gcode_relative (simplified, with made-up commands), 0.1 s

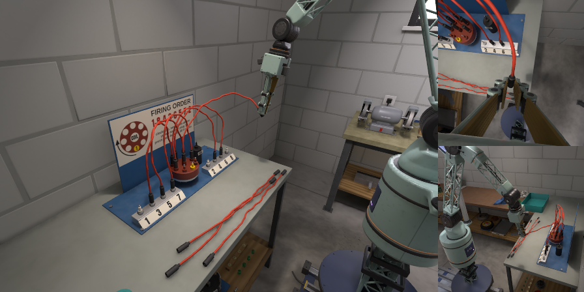R 678 68 312, 11 15 -98, -2 -99 -15, 15. Base. Camera 249 1042 661, 51 -73 -47, -81 -58 2

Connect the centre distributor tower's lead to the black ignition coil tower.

G91 G1 X19.0 Y0.9 Z15.8 A0.7 B-4.6 C-2.4 S0.0
